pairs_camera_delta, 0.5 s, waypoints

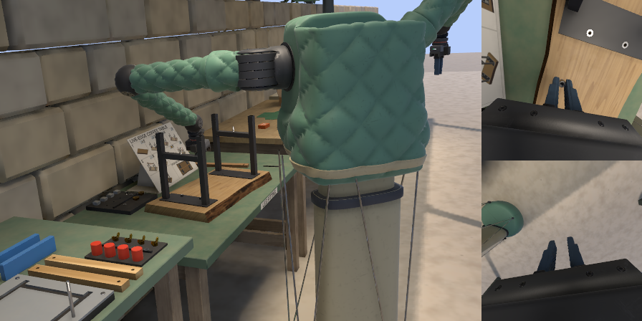R 905 -406 2251, 6 96 27, 65 -24 72, 22. L -190 12 2376, 15 89 42, 89 7 -45, 12. Base. Camera 1491, -6 -96 -27

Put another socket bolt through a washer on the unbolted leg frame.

R: position x=-1 y=+0 z=+0 rotation rx=+0.2 ry=-0.1 rz=+0.3 | L: position x=+127 y=+12 z=+26 rotation rx=+0.3 ry=+1.9 rz=+0.2 grip=-11 | base forward=+0 left=+0 turn_left=-0.1
